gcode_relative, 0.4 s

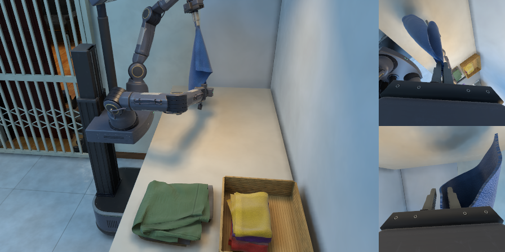R 488 204 145, 11 94 -31, -99 12 0, 26. L 430 193 545, 23 -35 -91, 75 -53 39, 3. Base. Camera 592 -1581 973, -10 85 -52, 99 11 -1

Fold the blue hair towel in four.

T2 G91 G1 X0.0 Y0.0 Z0.0 A0.0 B0.0 C0.0 S0.0
